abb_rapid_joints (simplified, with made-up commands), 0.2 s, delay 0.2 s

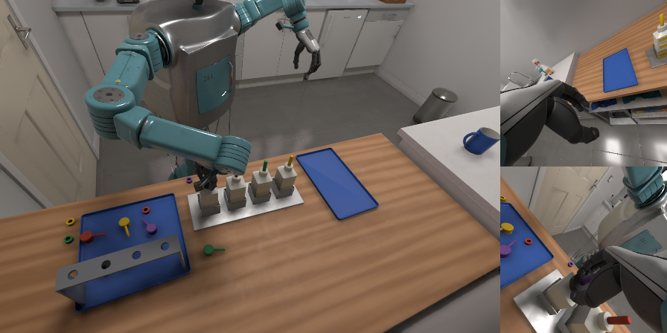R joints 100 56 -98 80 120 -110 -131, 419 -367 155, 0 0 -100, -93 38 0, 31, tips 15 24 124, 24 69 125, 7 70 125. L joints 143 66 -114 140 80 -76 74, 402 238 278, 0 0 -100, -100 1 0, 46, tips 15 -16 124, 23 -77 125, 6 -77 126. Torso joints 311. Base. Camera 719 -676 710, -32 59 -75, 82 57 10
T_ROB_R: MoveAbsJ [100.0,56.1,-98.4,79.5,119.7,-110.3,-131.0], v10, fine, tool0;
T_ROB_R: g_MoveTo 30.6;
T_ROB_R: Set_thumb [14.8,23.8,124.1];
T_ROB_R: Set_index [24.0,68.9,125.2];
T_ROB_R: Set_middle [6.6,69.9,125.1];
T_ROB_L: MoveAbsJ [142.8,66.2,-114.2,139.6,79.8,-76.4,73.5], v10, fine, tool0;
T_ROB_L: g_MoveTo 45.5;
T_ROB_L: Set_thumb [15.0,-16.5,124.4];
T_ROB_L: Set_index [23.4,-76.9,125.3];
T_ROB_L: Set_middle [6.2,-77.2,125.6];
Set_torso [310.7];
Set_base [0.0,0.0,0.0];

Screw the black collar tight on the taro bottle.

T_ROB_R: MoveAbsJ [99.6,70.7,-96.9,87.5,128.0,-87.0,-92.8], v300, fine, tool0;
T_ROB_R: g_MoveTo 15.9;
T_ROB_R: Set_thumb [15.9,35.7,121.3];
T_ROB_R: Set_index [23.0,62.1,123.5];
T_ROB_R: Set_middle [6.6,64.0,123.3];
T_ROB_L: MoveAbsJ [143.1,66.2,-114.1,139.6,80.1,-76.5,73.5], v10, fine, tool0;
T_ROB_L: g_MoveTo 45.2;
T_ROB_L: Set_thumb [15.2,-16.2,124.4];
T_ROB_L: Set_index [23.4,-77.1,125.4];
T_ROB_L: Set_middle [6.2,-77.2,125.5];
Set_torso [309.6];
Set_base [0.1,0.0,0.0];
